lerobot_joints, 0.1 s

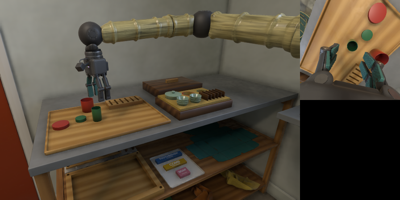R joints 99 37 79 86 98 85 -20, 845 -172 116, -1 0 -100, 93 -36 -1, 71. Torso joints 598. Camera 380 364 349, 38 -86 -36, -92 -40 -1
{"j1.pos": 98.9, "j2.pos": 36.9, "j3.pos": 78.9, "j4.pos": 86.4, "j5.pos": 98.1, "j6.pos": 85.3, "j7.pos": -20.3, "grip.pos": 63, "t1.pos": 597.6}

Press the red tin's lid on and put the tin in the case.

{"j1.pos": 97.4, "j2.pos": 30.8, "j3.pos": 79.1, "j4.pos": 79.1, "j5.pos": 97.6, "j6.pos": 84.6, "j7.pos": -20.4, "grip.pos": 63, "t1.pos": 596.3}
